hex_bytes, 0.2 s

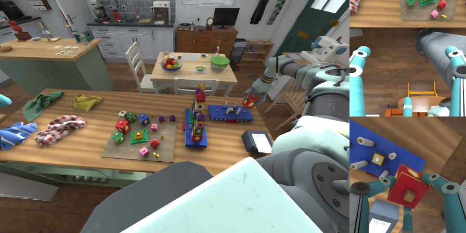R 503 502 580, 5 99 12, 99 -3 -10, 59, tips 0 -34 146, 34 19 150, -34 19 150. L -385 138 120, 0 100 0, 90 0 44, 142, tips 0 82 147, 71 -41 147, -71 -41 147. Base. Head -26 49. Camera 670, 0 76 65, 100 0 0

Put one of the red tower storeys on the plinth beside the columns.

7F48489527F880A7A5B16800800800800800800800800800800800800800800800000800800800800800800800800800800800800800800
